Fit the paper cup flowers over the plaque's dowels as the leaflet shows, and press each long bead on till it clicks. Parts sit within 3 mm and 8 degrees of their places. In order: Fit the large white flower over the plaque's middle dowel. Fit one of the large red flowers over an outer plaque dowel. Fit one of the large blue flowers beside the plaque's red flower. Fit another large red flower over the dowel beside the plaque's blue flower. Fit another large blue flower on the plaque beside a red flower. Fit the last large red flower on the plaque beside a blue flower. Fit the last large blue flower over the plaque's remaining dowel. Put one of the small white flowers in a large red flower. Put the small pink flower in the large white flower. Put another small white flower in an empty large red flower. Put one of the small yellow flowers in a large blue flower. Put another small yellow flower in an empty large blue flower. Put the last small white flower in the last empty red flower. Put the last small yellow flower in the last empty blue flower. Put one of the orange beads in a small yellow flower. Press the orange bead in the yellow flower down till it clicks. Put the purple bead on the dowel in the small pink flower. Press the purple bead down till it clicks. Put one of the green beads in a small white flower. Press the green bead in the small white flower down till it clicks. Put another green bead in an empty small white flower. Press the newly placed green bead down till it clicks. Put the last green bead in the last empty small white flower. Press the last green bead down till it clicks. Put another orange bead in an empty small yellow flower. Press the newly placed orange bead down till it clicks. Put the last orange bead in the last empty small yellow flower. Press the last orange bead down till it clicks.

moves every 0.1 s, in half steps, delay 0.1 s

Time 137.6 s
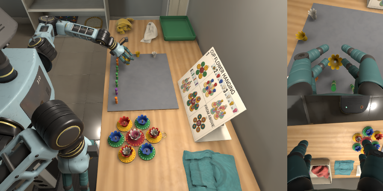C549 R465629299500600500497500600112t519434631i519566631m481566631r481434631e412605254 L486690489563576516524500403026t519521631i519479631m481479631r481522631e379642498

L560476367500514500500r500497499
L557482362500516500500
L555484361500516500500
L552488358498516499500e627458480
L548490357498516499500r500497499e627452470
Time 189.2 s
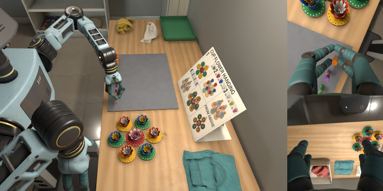C549 R465629299500600500497500600112t519434631i519566631m481566631r481434631e412606254 L470696420516593466410500457000t519505631i519492631m481486631r481511631e412630496

L509458479500502500500
L523444457501504498500
L537442433500508497500
L551450405500510497500t500498499i500503499e599450440
L560458387498510499500e613448420
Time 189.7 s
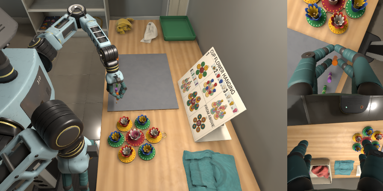C549 R465629299500600500497500600112t519434631i519566631m481566631r481434631e412606254 L474688413515593467409500459000t519505631i519492631m481486631r481511631e418626493

L567468375500510497500
L569476369500512497500
L570486367498512496500
L571492366498512496500
L571500366498512496500e583502374
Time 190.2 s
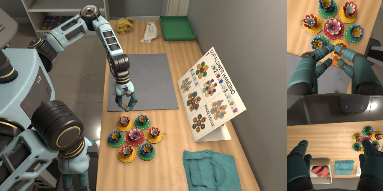C549 R465629299500600500497500600112t519434631i519566631m481566631r481434631e412606254 L488683389513593466406501467000t519505631i519491631m481487631r481511630e441618475

L571506366498512496500e573510367
L570514367498512496500
L569518369498512496500
L564526378498512496500
L559532391496510495500
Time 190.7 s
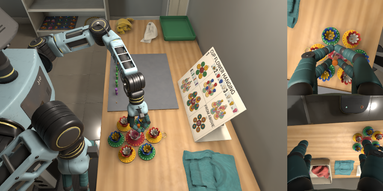C549 R465629299500600500497500600112t519434631i519566631m481566631r481434631e412606254 L502685362510593465403501475000t519505631i519491631m481487631r481511630e456620449

L546538414498508493500
L532542439
L519532466
hold
Li500503498
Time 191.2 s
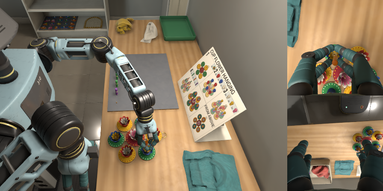C549 R465629299500600500497500600112t519434631i519566631m481566631r481434631e412606254 L510691347511593464402503479000t519505631i519491631m481487631r481511630e459629429

hold
L499500502
hold
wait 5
L499508502i500504499
L500516503500502497500
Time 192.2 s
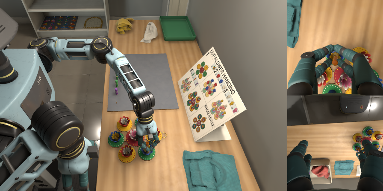C549 R465629299500600500497500600112t519434631i519566631m481566631r481434631e412606254 L511692347512593464402504479000t519504631i519491630m481487631r481511630e459629428

L499522504
L499524504
L499522504501500498500
L499520502
L499520502
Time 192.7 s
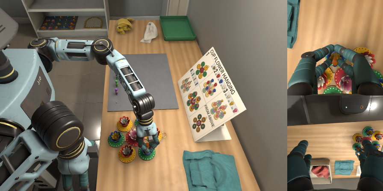C549 R465629299500600500497500600112t519434631i519566631m481566631r481434631e412606254 L511697347512593464402505480000t519504631i519491631m481487631r481511630e459632428

L496522502
L498522503
L498520503
hold
hold
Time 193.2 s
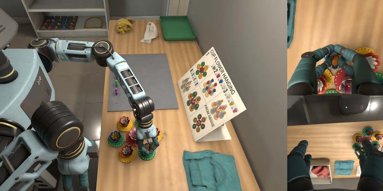C549 R465629299500600500497500600112t519434631i519566631m481566631r481434631e412606254 L511701347512593464402505480000t519504631i519491631m481487631r481511630e459634427

hold
L496500502
Lt500499499
hold
hold
L499498502t500498499
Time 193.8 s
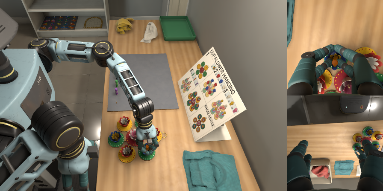C549 R465629299500600500497500600112t519434631i519566631m481566631r481434631e412606254 L511702347513593464402505480000t519505630i519492631m481487631r481511630e459634427

hold
hold
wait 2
Lt500503500i500499499m500501499r500500499
Lt500511501i500492500m500497500r500505500
Lt500515501i500488501m500494501r500509501
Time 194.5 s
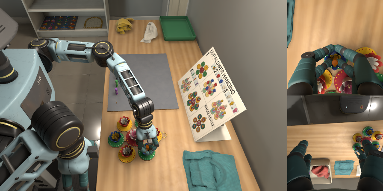C549 R465629299500600500497500600112t519434631i519566631m481566631r481434631e412606254 L511701347513593464402505480000t519507630i519491630m481486630r481511630e459634427

Li500489501m500494501r500508501
hold
hold
Li500499500
L498496503
L498478503i500501500
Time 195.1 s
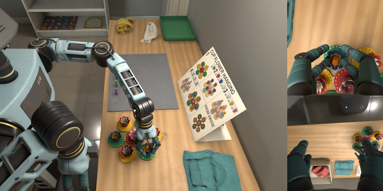C549 R465629299500600500497500600112t519434631i519566631m481566631r481434631e412606254 L511701347513593464402505480025t519521631i519479631m481481631r481520631e459634427

L496460502
L484458498498500506500
L474470495497500510500
L472488494497500510500
L481502495
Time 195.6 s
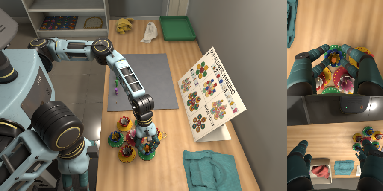C549 R465629299500600500497500600112t519434631i519566631m481566631r481434631e412606254 L509696347510593463402502480024t519521631i519480631m481480631r481520631e459631428

L488512499
L493518499
L496522502
L496526502
L496526502
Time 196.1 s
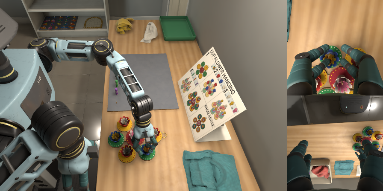C549 R465629299500600500497500600112t519434631i519566631m481566631r481434631e412606254 L507697346508593463402501480024t519521631i519480631m481481631r481520631e459632428

Lm500498501
hold
Lm500497503
hold
Lm500496504
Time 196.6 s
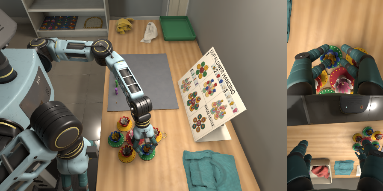C549 R465629299500600500497500600112t519434631i519566631m481566631r481434631e412606254 L507698346510593464402502480024t519521631i519480631m481482629r481520631e459633428

Lm500495505
hold
L496518502m500494505
L496502502
L495484504m500493504e500488503
L487462520
L478444544
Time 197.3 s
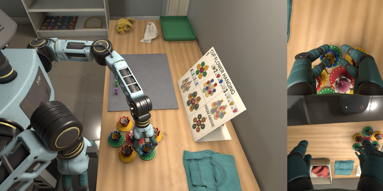C549 R465629299500600500497500600112t519434631i519566631m481566631r481434631e412606254 L507697346509593464402502480024t519521631i519480631m481480632r481520631e459632428

L461438576m500500499
L446446605499502502500m500503498
L437460623m500504498
L434474631
L431484634500502503500m500501499
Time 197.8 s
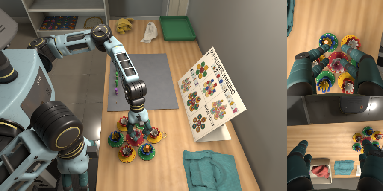C549 R465629299500600500497500600112t519434631i519566631m481566631r481434631e412606254 L500688361509592463402501480024t519521631i519480631m481479632r481520631e457623446

L430488636500504503500e437486626
L429494637
L429498637
L430502636
L430504636
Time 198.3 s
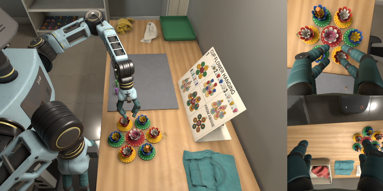C549 R465629299500600500497500600112t519434631i519566631m481566631r481434631e412606253 L486685390508592462402501481024t519521631i519480631m481480631r481520631e440622477

L430508636502504501500
L430512636
L430516636
L431520634
L436524625502502504500
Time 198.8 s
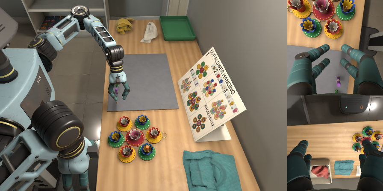C549 R465629299500600500497500600112t519434631i519566631m481566631r481434631e412606254 L474687414508592462402501483024t519521631i519480631m481480631r481520631e420627493

L441528611
L453534590
L463536567502502501500
L475528542
hold
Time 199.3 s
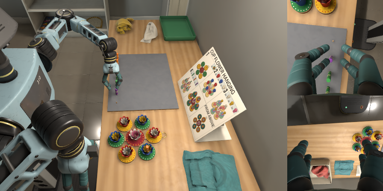C549 R465629299500600500497500600112t519434631i519566631m481566631r481434631e412606254 L464693435507592462401500483024t519521631i519480631m481480631r481520631e398635499

hold
hold
hold
hold
L509488502
L520480500502502501500
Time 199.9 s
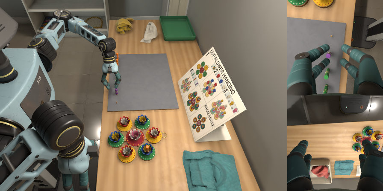C549 R465629299500600500497500600112t519434631i519566631m481566631r481434631e412605254 L462695437506592463401500484024t519521631i519480631m481480631r481520631e395636500

L530490501
L531506499
L523512500501502498500
hold
hold
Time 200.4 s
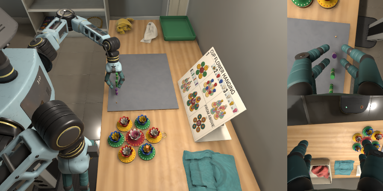C549 R465629299500600500497500600112t519434631i519566631m481566631r481434631e412605254 L467694438505593463401499485024t519521631i519480631m481480631r481520631e400635499

hold
L498500499500500500500
hold
hold
L498510496
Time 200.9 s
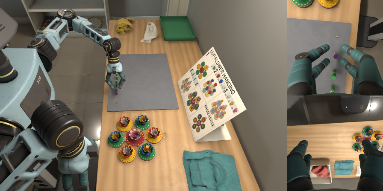C549 R465629299500600500497500600112t519434631i519566631m481566631r481434631e412606254 L468695437505593463401500485024t519521631i519480631m481480631r481520631e401635499

L497522490
L496534489
L496540492t500494500i500505500m500505500r500495500
L496536495
L497530498t500494500i500505500m500505500r500494500
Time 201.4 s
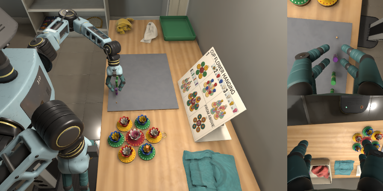C549 R465629299500600500497500600112t519434631i519566631m481566631r481434631e412606254 L468700436505593463401500485019t519518631i519482631m481482631r481518631e403635499

L497520500t500494500i500505500m500505500r500494500
L497510500t500494500i500505500m500505500r500495500
Lt500494500i500505500m500505500r500494500
Lt500494500i500505500m500500499r500500499
L497492500t500495499i500505500m500500499r500500499
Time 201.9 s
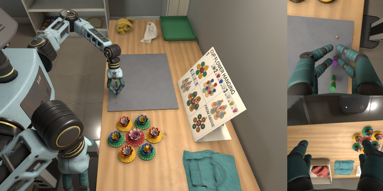C549 R465629299500600500497500600112t519434631i519566631m481566631r481434631e412606254 L467703436505593463401500485005t519509631i519489631m481486632r481513632e403635499

L497482500i500505500
L500464500t500498499i500503499m500505499r500495499
L498452499t500494498i500508496m500510497r500489497
L498458499t500497498i500504497m500507498r500493498
Lm500506498
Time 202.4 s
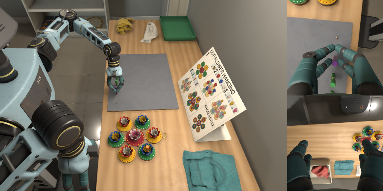C549 R465629299500600500497500600112t519434631i519566631m481566631r481434631e412606254 L467698436506593463401500485000t519505631i519493631m481487631r481512631e402635499

hold
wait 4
L498498499
hold
hold
L502480491i500503499
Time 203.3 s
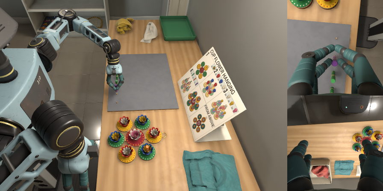C549 R465629299500600500497500600112t519434631i519566631m481566631r481434631e412606254 L467696436505593463401500485000t519505630i519492630m481487631r481512632e402635499

L506460482
L516446459500498500500e539474489
L525442436e559464485
L536448411500496500500e588454472
L543456392502494501500e606450458
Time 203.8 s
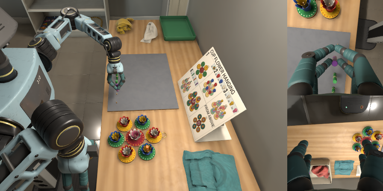C549 R465629299500600500497500600112t519434631i519566631m481566631r481434631e412605254 L471687427506593464401500484000t519505630i519492631m481487631r481512632e410630497

L548468380502492501500e617452444
L550476374e617454431
L551486370500494500500
L552492368498494499500
L552500368500492497500
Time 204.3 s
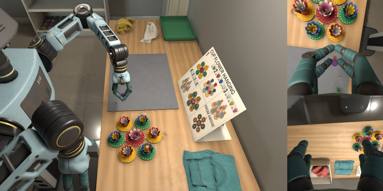C549 R465629299500600500497500600112t519434631i519566631m481566631r481434631e412606254 L480683405506594465402499481000t519505630i519492631m481487631r481512632e429622487

L550506367500492497500
L549512368500492497500t500498499e587488385
L549518371498492499500
L548526380498494499500
L542532393498494499500
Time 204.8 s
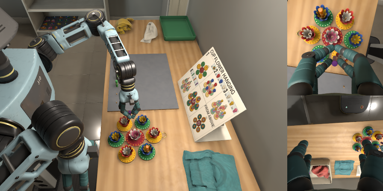C549 R465629299500600500497500600112t519434631i519566631m481566631r481434631e412606254 L492685377507594467403499475000t519505630i519492631m481487631r481512632e451619461

L532538416
L521540440
L511530466500498497500
hold
L501508496
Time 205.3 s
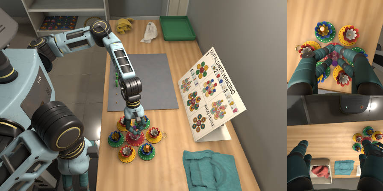C549 R465629299500600500497500600112t519434631i519566631m481566631r481434631e412606254 L497691365508594467404499474000t519505630i519492631m481487631r481512632e456622450

hold
hold
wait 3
L499498504
hold
L499498504
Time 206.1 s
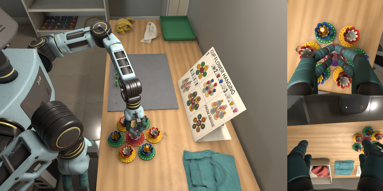C549 R465629299500600500497500600112t519434631i519566631m481566631r481434631e412606254 L497692365508594467404499473000t519505630i519492631m481487631r481512632e456623449

hold
hold
L498508503
L498516503
L498524503
L496526502
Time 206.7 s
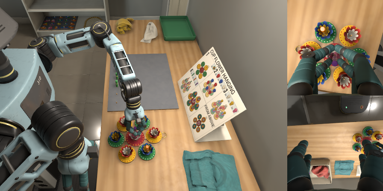C549 R465629299500600500497500600112t519434631i519566631m481566631r481434631e412606254 L497693365508594467404499473000t519505630i519492631m481487631r481512632e456623449

L496524502
L496522502
L498520503
L498522503
L499522502
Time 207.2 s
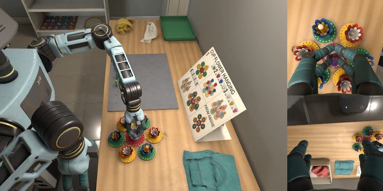C549 R465629299500600500497500600112t519434631i519566631m481566631r481434631e412606254 L497698365508594467404499473000t519505630i519492631m481487631r481512632e457626449

L499520502
L497514500
hold
hold
hold
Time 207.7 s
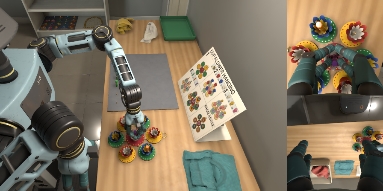C549 R465629299500600500497500600112t519434631i519566631m481566631r481434631e412606254 L497701365508594467404499473000t519505630i519492631m481487631r481512632e457628448

hold
Lt500500499i500501499m500505498r500495498
Lt500506501i500495500m500500499r500500499
Lt500513501i500489501m500495500r500506500
Lt500514501i500488501m500494500r500507500
Lm500494500r500507499
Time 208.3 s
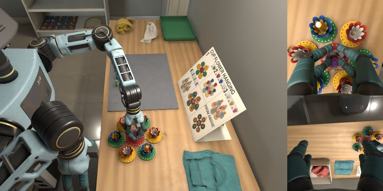C549 R465629299500600500497500600112t519434631i519566631m481566631r481434631e412606254 L497702365508594467404499473012t519514631i519486631m481484631r481515631e457628448

Lm500497500r500504500
Lt500501500i500499500
hold
L499488502
L499468502
L492458501498500499500e495476506
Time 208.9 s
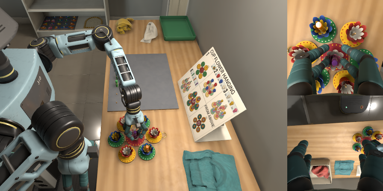C549 R465629299500600500497500600112t519434631i519566631m481566631r481434631e412606254 L497701365508594467404499473025t519521631i519480631m481480631r481520631e457627448

L478464498494500498500e492478517
L471480498492500497500e493484515
L476496499
L483508499
L493514499
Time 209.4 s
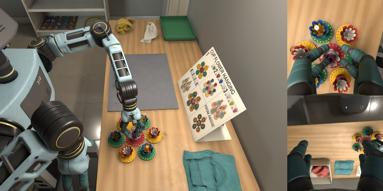C549 R465629299500600500497500600112t519434631i519566631m481566631r481434631e412606254 L493696365510593464404500473025t519521631i519480631m481480631r481520631e456624451

L494520501
L496526502
L496526502
hold
hold
